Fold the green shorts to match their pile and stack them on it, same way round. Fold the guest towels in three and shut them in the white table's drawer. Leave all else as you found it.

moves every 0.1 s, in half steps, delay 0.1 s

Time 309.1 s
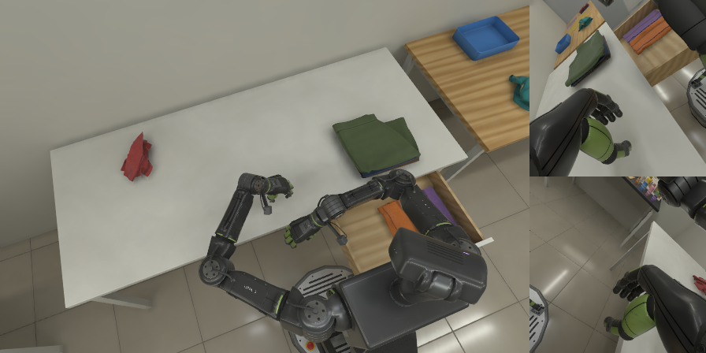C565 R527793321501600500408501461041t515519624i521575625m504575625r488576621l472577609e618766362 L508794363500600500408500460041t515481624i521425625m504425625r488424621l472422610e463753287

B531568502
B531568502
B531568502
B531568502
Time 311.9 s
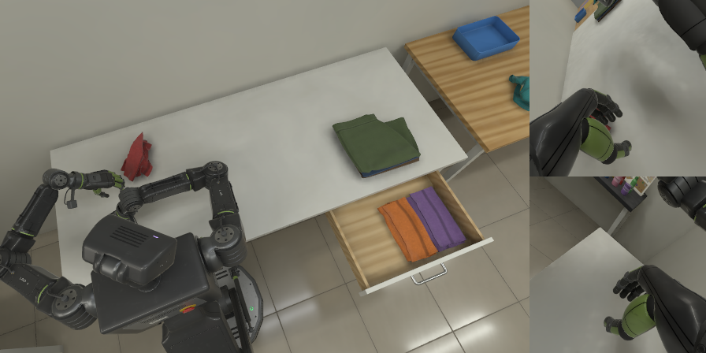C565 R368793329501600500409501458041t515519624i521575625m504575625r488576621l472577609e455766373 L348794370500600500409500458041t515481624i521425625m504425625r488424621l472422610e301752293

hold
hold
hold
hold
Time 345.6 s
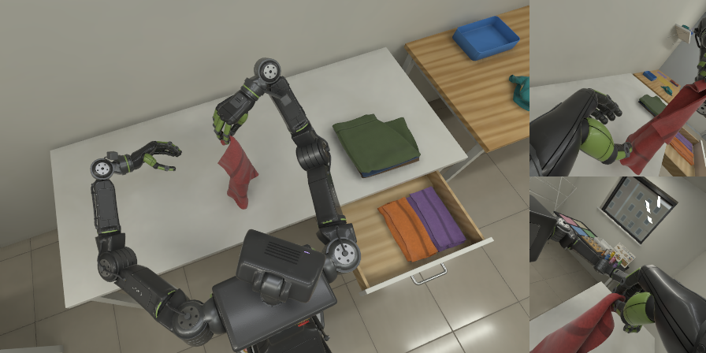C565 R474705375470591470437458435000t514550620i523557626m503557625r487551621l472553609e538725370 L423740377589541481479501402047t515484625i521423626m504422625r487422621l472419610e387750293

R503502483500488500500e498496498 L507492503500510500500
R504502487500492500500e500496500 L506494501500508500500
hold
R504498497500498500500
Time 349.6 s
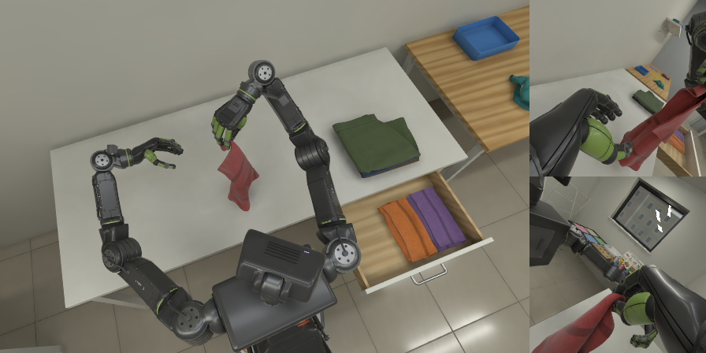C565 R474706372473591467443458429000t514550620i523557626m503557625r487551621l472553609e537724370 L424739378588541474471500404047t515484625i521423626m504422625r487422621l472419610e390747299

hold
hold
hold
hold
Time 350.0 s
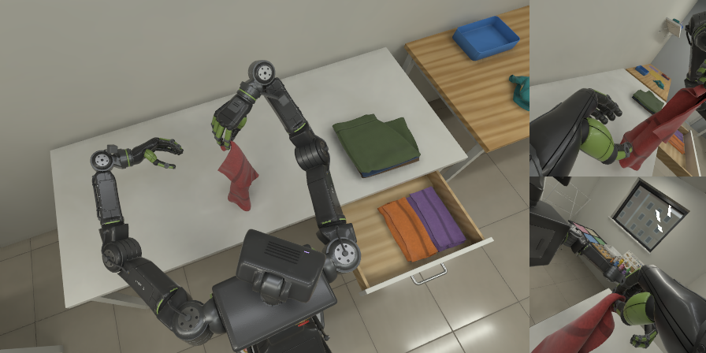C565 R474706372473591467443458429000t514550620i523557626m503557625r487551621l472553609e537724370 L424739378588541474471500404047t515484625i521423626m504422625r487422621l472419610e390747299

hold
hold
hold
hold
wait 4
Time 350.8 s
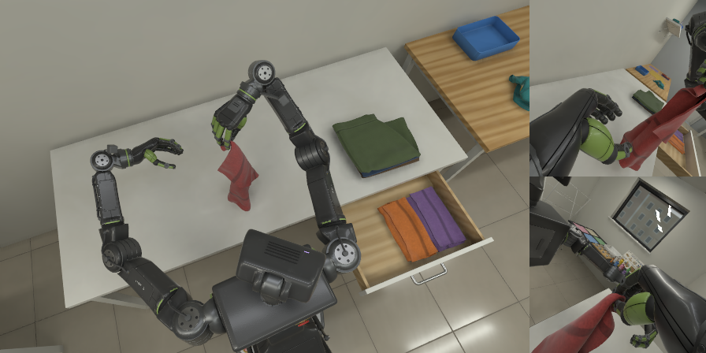C565 R474706372473591467443458429000t514550620i523557626m503557625r487551621l472553609e537724370 L424739378588541474471500404047t515484625i521423626m504422625r487422621l472419610e390747299

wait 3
L509498496t500497500i500503500m500504500r500503500l500503500
L519498494500502500500t501490498i500505499m500503499l500504500
L529498493t500497500i500503500m500503500l500502500
L537498491500502500500t501488498i500506499m500503499l501501500
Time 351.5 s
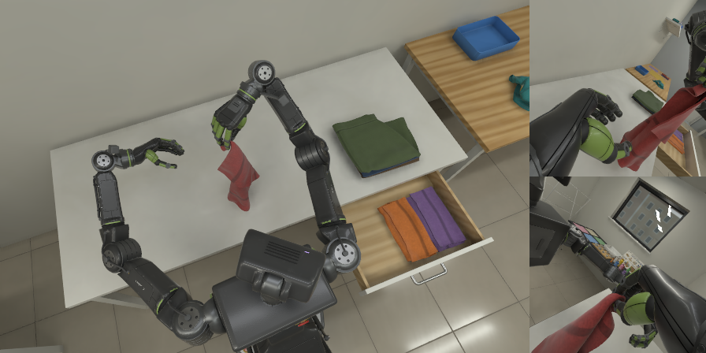C565 R474706372473591467443458429000t514550620i523557626m503557625r487551621l472553609e537724370 L425739377587541473471500404040t515480624i521426625m504425625r487424621l472422610e390748298

L541500490500504500500t500503500i500499500m500501500
L545500490
L547500491500504500500t499506501
L545498492500504500500e501500504
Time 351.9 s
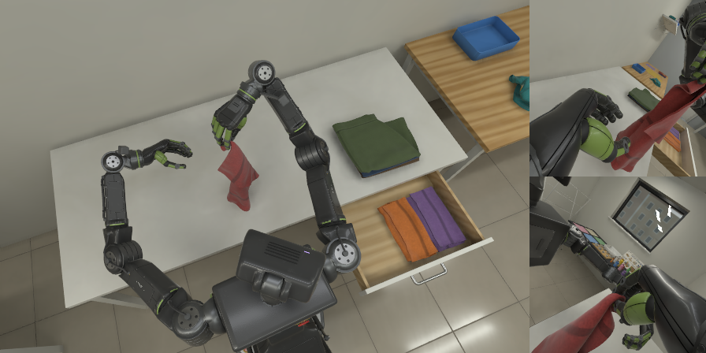C565 R474706372473591467443458429000t514550620i523557626m503557625r487551621l472553609e537724370 L434740376587541471469500405036t515478623i521427625m504427625r488425621l473423610e390751297

L545500492500504500500e500500502
L545500490500504500500e503504504
R501498496 L547500489500504500500e507512505
L547500489500504500500
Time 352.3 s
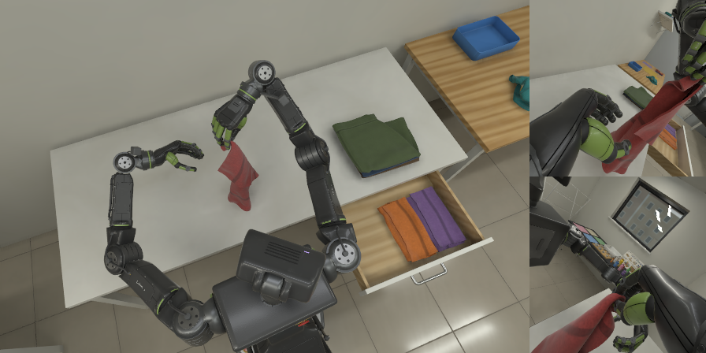C565 R474706372473591467443458429000t514550620i523557626m503557625r487551621l472553609e537724370 L443740374586541469466500406039t515480624i521426625m504426625r488425621l473423610e390751297

L543500490
L539500493500502502500
L531500492
L521498494500502500500
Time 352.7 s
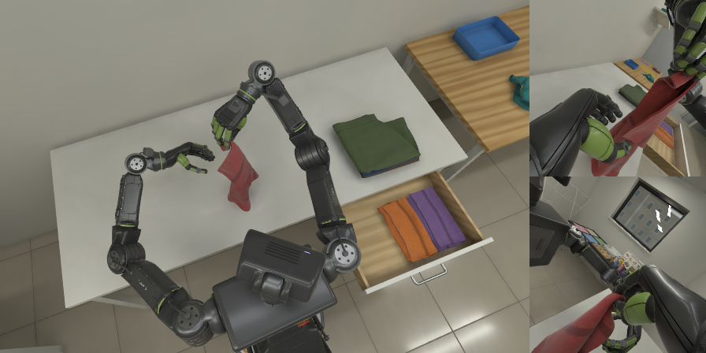C565 R474707372473591467443458429000t514550620i523557626m503557625r487551621l472553609e537724370 L452740372585541467464500407039t515480624i521426625m504426625r488425621l473423610e391753298

L511498496
hold
hold
hold
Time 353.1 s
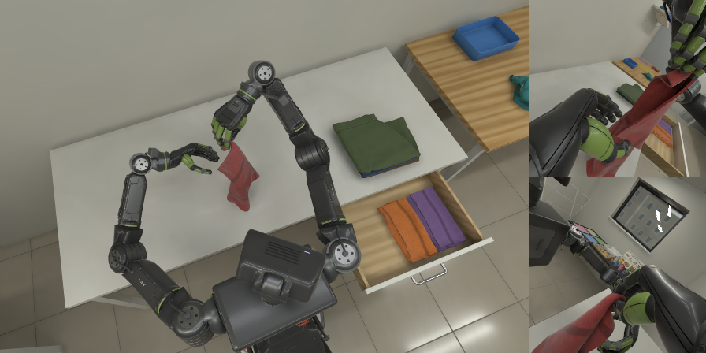C565 R474707372473591467443458429000t514550620i523557626m503557625r487551621l472553609e537724370 L455740372585541466463500407039t515480624i521426625m504426625r487425621l473423610e392754298

hold
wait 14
L506500497
L509502494
L515504493
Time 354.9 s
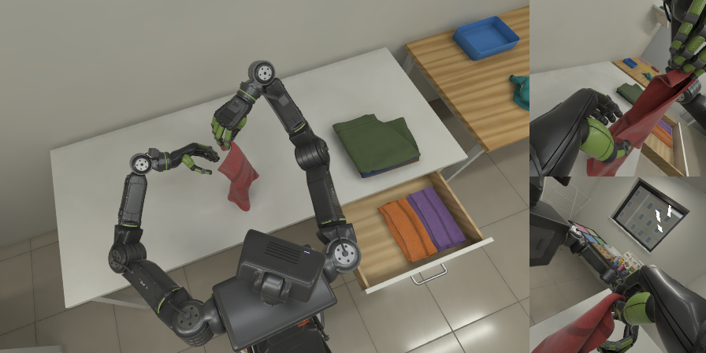C565 R474707372473591467443458429000t514550620i523557626m503557625r487551621l472553609e537724370 L455741372585541466463500407039t515480624i521426625m504426625r488425621l473423610e392754298

L519506492
L521506490
L520508488
L521508490
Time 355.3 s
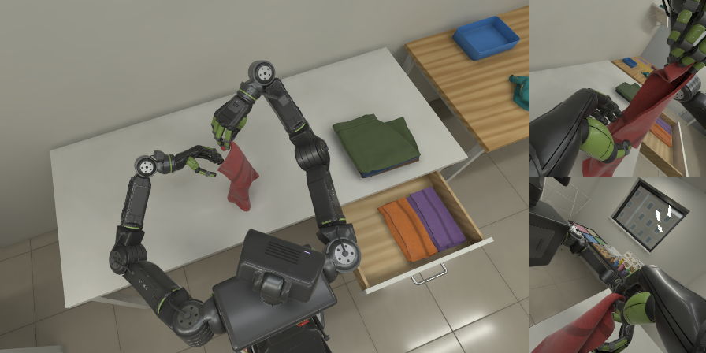C565 R474707372473591467443458429000t514550620i523557626m503557625r487551621l472553609e537724370 L459742370585541466463500407039t515480624i521426625m504426625r488425621l473423610e392756298

L521508490
L517504493500502498500
L511502494
hold
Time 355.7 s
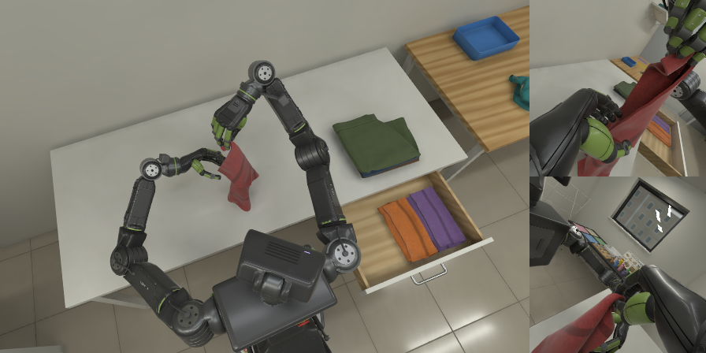C565 R474707372473591467443458429000t514550620i523557626m503557625r487551621l472553609e537724370 L462744369585540465462500407039t515480624i521426625m504426625r487425621l473423610e392757297

hold
L502498498
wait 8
Lt500497500i500501500r500503500l500503500
Lt501485497i500507499m500503499
Lt500496499i500501500m500501500
Lt501485497i500507499m500505500
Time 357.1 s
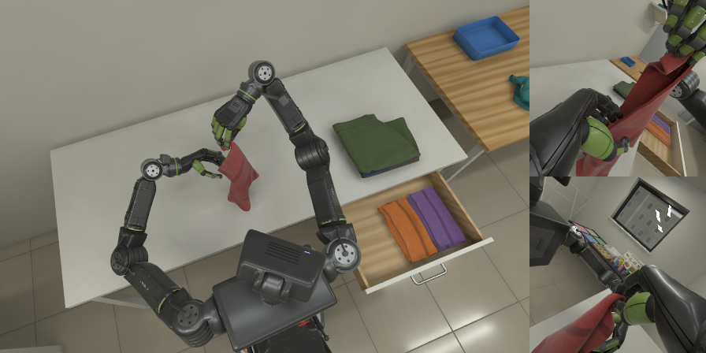C565 R474707372473591467443458429000t514550620i523557626m503557625r487551621l472553609e537724370 L462744368585540465462500407028t515472623i521430625m504428624r488428621l473425610e392758297

Lt500505502i500499501m500500501r500503500l500503500
Lt501493499i500505500m500502500
Lt499507502i500500501l500501500
Lm500502500l500501500
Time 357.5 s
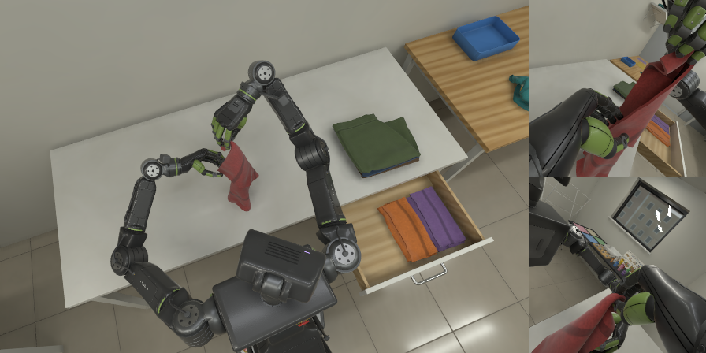C565 R474707372473591467443458429000t514550620i523557626m503557625r487551621l472553609e537724370 L462744368585540465462500407022t516468623i521433625m504430625r488430621l473428610e392758297

Lt499503501i501500500m500500501r500503500l500504500
Lt501489497i500506498m500502499
Lt500497500i500502500m500501500
Lt501489497i499506499m500504499
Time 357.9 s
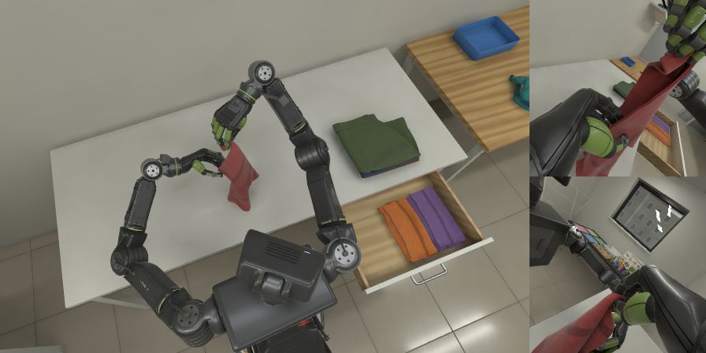C565 R474707372473591467443458429000t514550620i523557626m503557625r487551621l472553609e537724370 L462744368585540465462500407018t516467623i521436624m504432625r488433621l473432610e392758297

Lt499503502i500501501m500504501r500503500l500503499
hold
Lt500501500i500501500m501500500l500502500
Lt500502500i500501500m500502500
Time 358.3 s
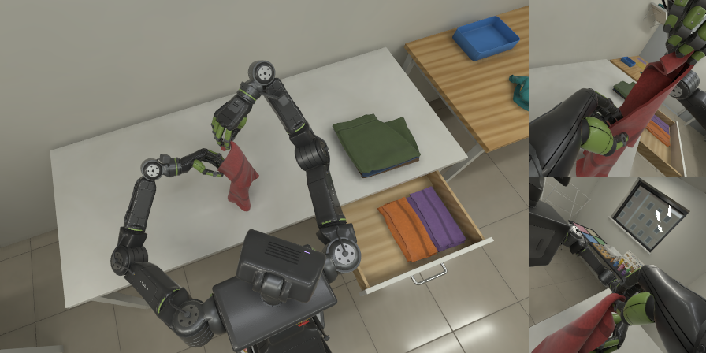C565 R474707372473591467443458429000t514550620i523557626m503557625r487551621l472553609e537724370 L462744368585540465462500407015t515467624i521438625m504435625r488436621l473435609e392758297

Lt500498500m500501500r500503500l500503500
Lt501487496i500506498m500504499
Lt500497499i500502499m500501499
Lt502486495i500508498m500505499
Lt500503501i500498501m500500501r500503500l500503500
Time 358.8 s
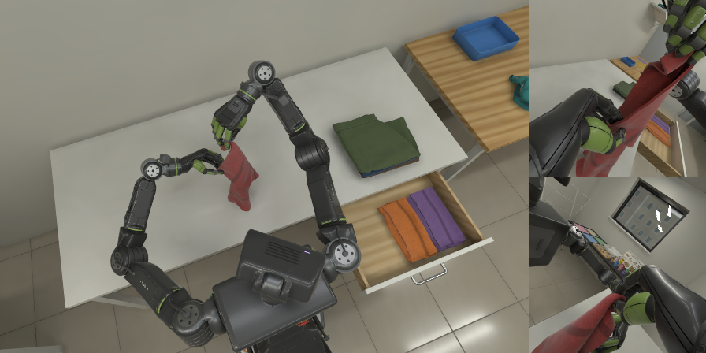C565 R474707372473591467443458429000t514550620i523557626m503557625r487551621l472553609e537724370 L462744368585540465462500407002t516458621i521443624m504440624r488439621l472438609e392758297

Lt501492497i500503499m500502499
Lt502481492i499510496m500506498r500504500l500503500
Lt502484493i499509497m500505498l500502500
Lt503477488i499514495m500506498
Lt504472484i499518492m501507497r500501500l500502500
Lt505471483i499519492m501508497r500501500
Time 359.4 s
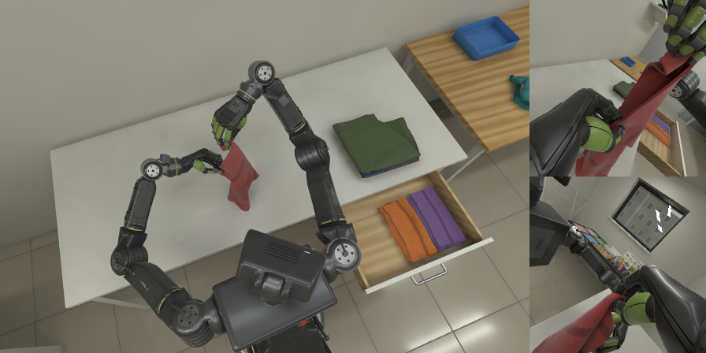C565 R474707372473591467443458429000t514550620i523557626m503557625r487551621l472553609e537724370 L462744368585540465462500407000t515455621i521442624m504443624r488444621l472441609e392758297

Lt505471482i500520491r500502500
Lt506471482i501521491m500509496l500501500
Lt504471482r500502500l500502500
Lt503471482
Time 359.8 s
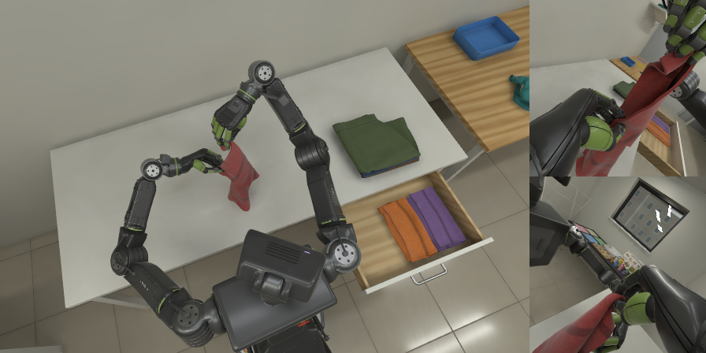C565 R474707372473591467443458429000t514550620i523557626m503557625r487551621l472553609e537724370 L462744368585540465462500407000t518453621i524443624m505445623r488445621l472443609e392758297

Li502522491
Lm501507497
Lr500501500
Lt504470481l500501500
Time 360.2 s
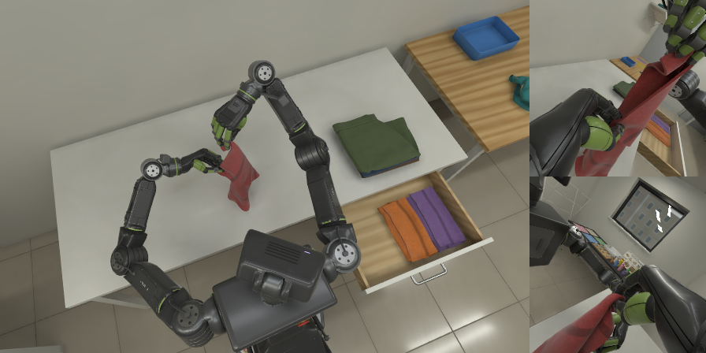C565 R474707372473591467443458429000t514550620i523557626m503557625r487551621l472553609e537724370 L462744368585540465462500407000t517453621i522443625m504445623r488447621l472445609e392758297

Li497522490m501508496
hold
hold
hold
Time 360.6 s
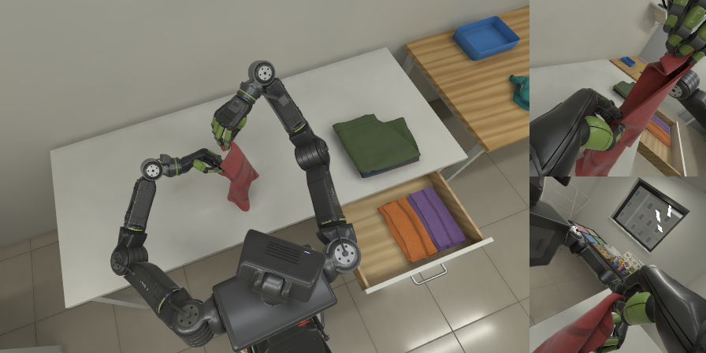C565 R474707372473591467443458429000t514550620i523557626m503557625r487551621l472553609e537724370 L462744368585540465462500407000t517453621i523443625m504446623r488447621l472446609e392758297

hold
hold
hold
hold
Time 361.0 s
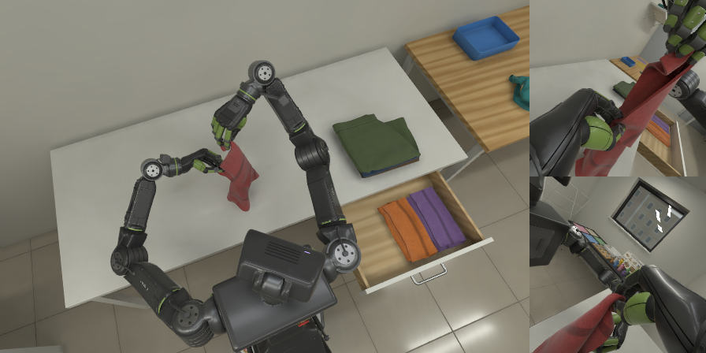C565 R474707372473591467443458429000t514550620i523557626m503557625r487551621l472553609e537724370 L462744368585540465462500407000t518453621i523443625m505446623r488447621l472446609e392758297

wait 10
R502498500500504500500 L498496498503498504500
R503498504500510500500 L494492501503496508500
R505498507502516500500 L488488502506494511500
R506498509502520500500 L486486503506492513500
R504498509502522500500 L482486503507492515500
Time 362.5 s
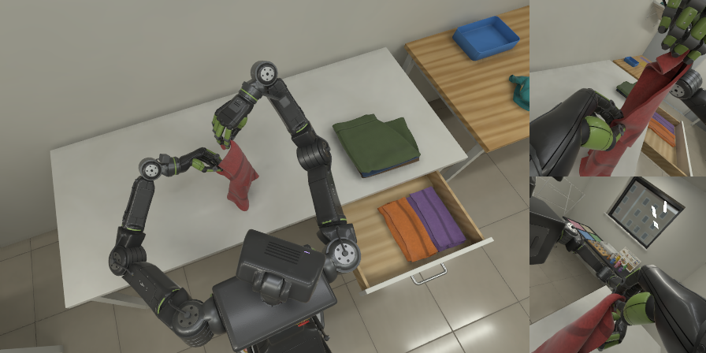C565 R474707373471591469439458433000t514550620i523557626m503557625r487551621l472553609e539725371 L461743369584545468464501407000t518453621i523443625m505446623r488447621l472446609e391756296

R502498512502524500500 L482484503507492517500
R503498514502524502500 L481482506509490517500
R503498514502526502500 L481482508509490517500
R503498514500526500500 L481482508507490517500
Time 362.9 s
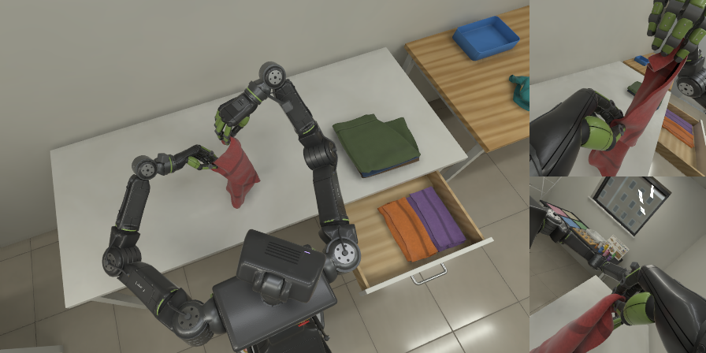C565 R474707376467591476428459444000t514550620i523557626m503557625r487551621l472553609e545727372 L457741371580556477471502404000t518453621i523443625m505446623r488447621l472446609e389751295

R503498516502526500500 L483480507507490517500e494468499
R503498516502526502500 L483480507509490517500e493470497
R501496516502526502500 L483482509509492517500e496472499
R501498516502526500500 L483482509509492517500
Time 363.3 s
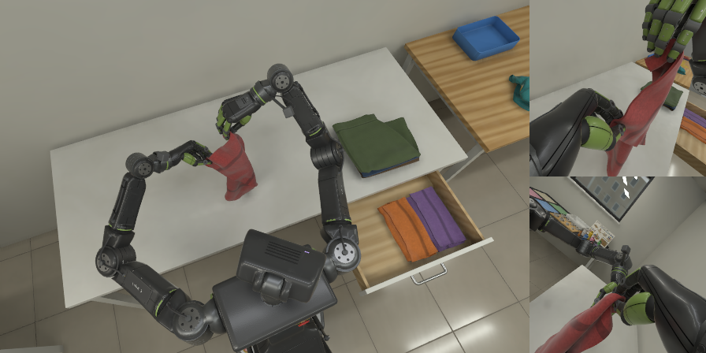C565 R474707380462591484419459459000t514550620i523557626m503557625r487551621l472553609e551729372 L452737373573566486477505403000t518453621i523443625m505446623r488447621l472446609e387744294

R501498516502526500500 L484480511510490519500
R501498518502524500500 L484480511507490517500r500501500
R501498518502524502500 L484480511507490517500
R499498518502526502500 L484480511509490517500
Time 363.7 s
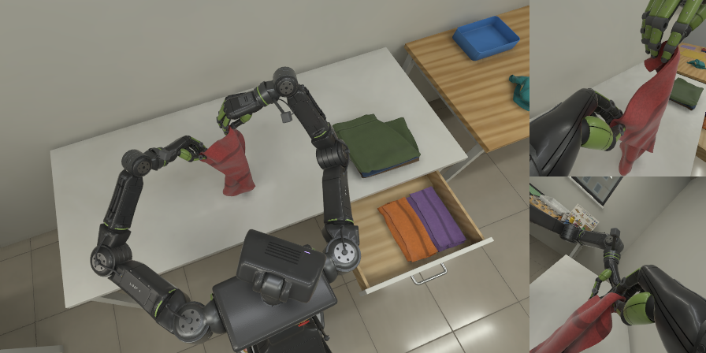C565 R474707385460591493412460474000t514550620i523557626m503557625r487551621l472553609e555730372 L448734377565576495483508402000t518453621i523443625m505446623r488448621l472446609e387739294

R499498518502526500500e522498498 L484478511509490517500
R499498518502526500500m502488494e522494498 L484478513507492517500
R500498520502526500500 L484478513507492517500
R500498520502526500500 L484478515510490519500
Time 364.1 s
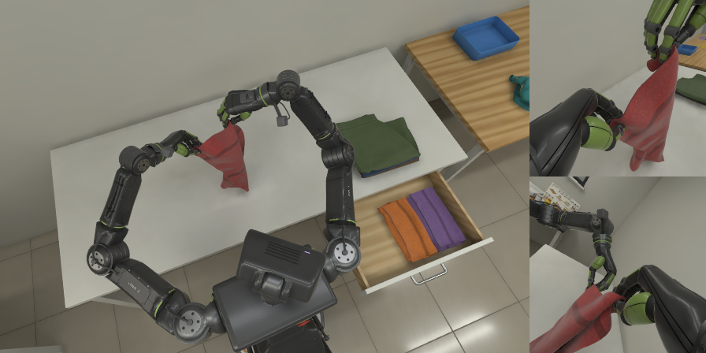C565 R474707390459591502409460491000t514550620i523557626m503557625r487551621l472553609e559729372 L444730380555583504488512401000t518453621i523443625m505446623r488448621l472446609e387734295

R498498521502526502500 L484478515510490519500
R496498521502524502500 L484476515509490517500
R498498523502524500500 L485478517507490517500
R498498525504526499500 L485478519507490517500
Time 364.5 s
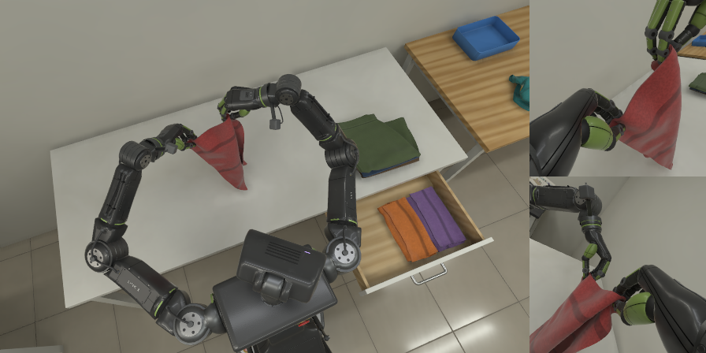C565 R473707395460591510409459508000t514550620i523557626m504557625r487551621l472553609e562728372 L440726384544589513494518402000t518453621i523443625m505446623r488448621l472446609e388728296

R497500525504526499500 L487476519509490517500
R497498525502526502500 L487478519509490517500
R494498523502526502500 L488478521509492517500
R495498525502526500500 L488480523509492517500
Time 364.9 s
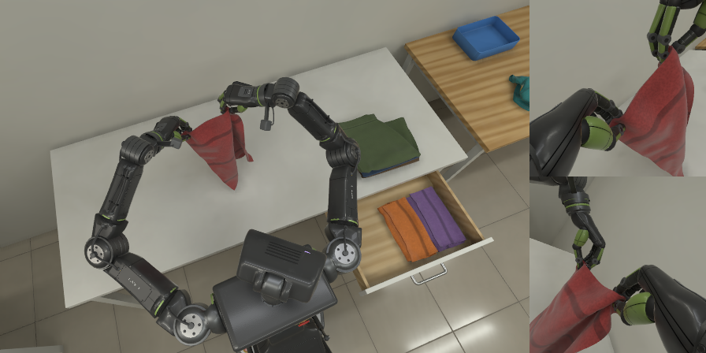C565 R472707402463591520412459524000t514550620i523557626m504557625r487551621l472553609e562727372 L436722389531593521498523403000t518453621i523442625m505446623r488448621l472446609e390724298

R495498527502526500500 L490480522509490517500
R495500529502526500500 L488480525509490517500
R493500530502524500500 L490478524509490517500
R491498530502524500500 L488480525507490517500
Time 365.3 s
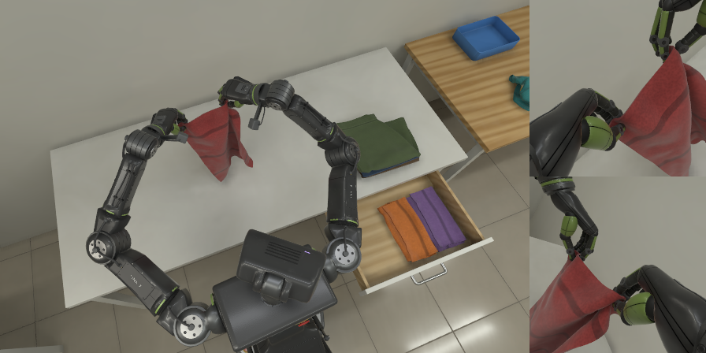C565 R471707409468591527418459540000t514550620i523557626m504557625r487551621l472553609e561725372 L433718395518594529502529404000t518452621i523442625m505446623r488448621l472446609e393719300

R491498530502526502500 L489480527507490517500
R492500532504526501500 L487480529510490519500
R492502532504526499500 L489480528510492519500e521478514
R492500532502526500500 L489480528509492517500
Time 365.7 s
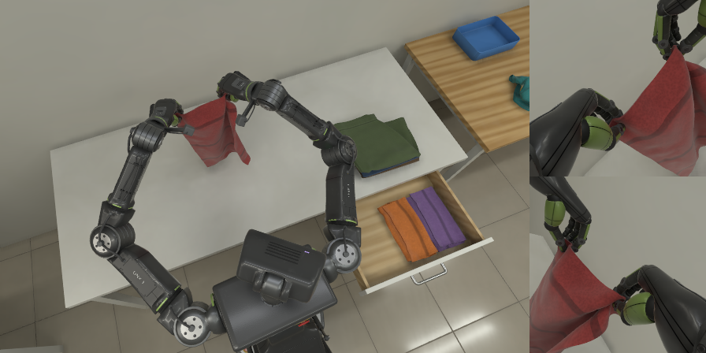C565 R470707416473590534427457554000t514550620i523557626m504558626r487551621l472553609e558723372 L430714402504594535504535406000t518452621i523442625m505446624r488448621l472446609e397716303

R490500534502526500500 L489480528509490517500
R490500532502524500500 L489482528509490517500
R491500530502522500500 L491484526507492515500
R494498523502518500500 L491486520506494511500
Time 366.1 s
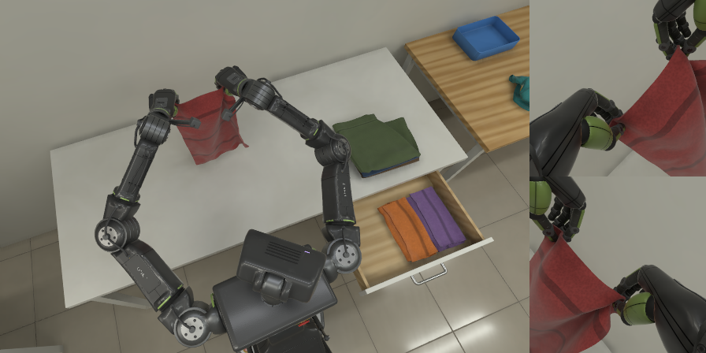C565 R468708424480590540438457566000t514550620i523557626m504558626r487551621l472553609e552721371 L427710409490591540506541409000t518452621i523442625m505445624r488448621l472446609e402712306

R497498517502512500500 L494490513505496507500
L499494506m500509496
L500496500500498502500
hold
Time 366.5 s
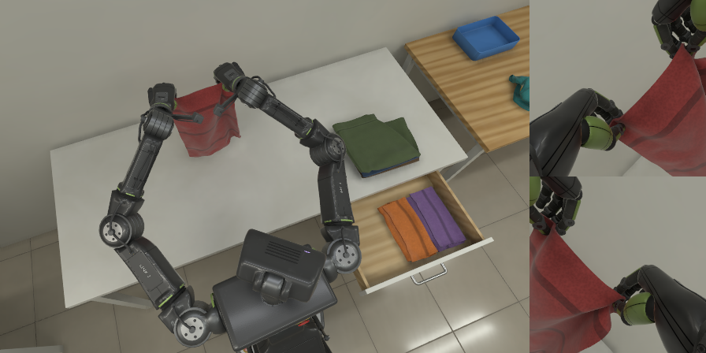C565 R467708428484589542445457571000t513550620i523557626m504558626r487551621l472553609e549720371 L425709413484589543506544410000t518452621i523442625m504446624r488448621l472446609e404710308

R502498498 Ll500501500
hold
R500498498500502500500
hold
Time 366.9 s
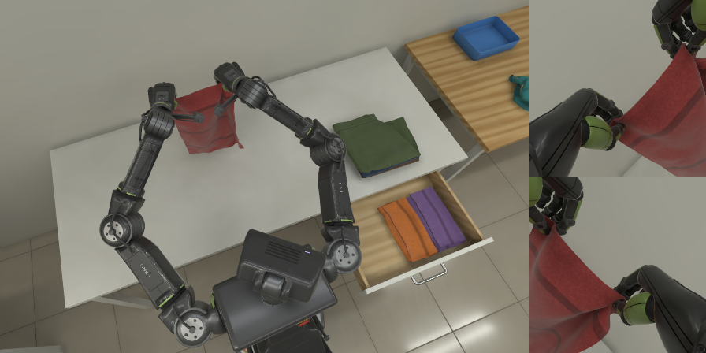C565 R467708428484589542445456571000t513550620i523557626m504558626r487551621l472553609e549720371 L425709412483589542507544410000t518452621i523442625m504446624r488448621l472447609e405710308

hold
hold
hold
hold
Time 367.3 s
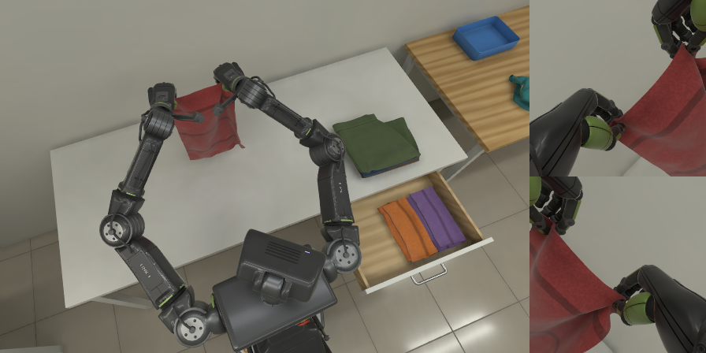C565 R467708429484589542445456571000t513550620i523557626m504558626r487551621l472553609e549719371 L425709412483589542507544410000t518452621i523442625m504446624r488448621l472447609e405710308

hold
hold
hold
hold
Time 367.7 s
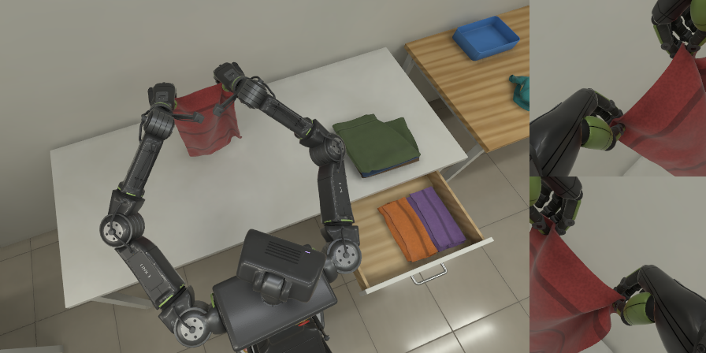C565 R467708429484589542445456571000t513550620i523557626m504558626r487551621l472553609e549719371 L425709412483589542507544410000t518452621i523442625m504446624r488448621l472447609e405710308

hold
hold
hold
hold
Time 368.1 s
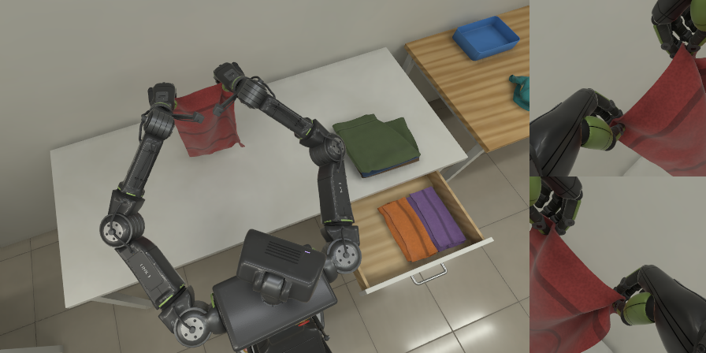C565 R467708429484589542445456571000t513550620i523557626m504558626r487551621l472553609e549719371 L425709412483589542507544410000t518452621i523442625m504446624r488448621l472447609e405710308

hold
hold
hold
hold
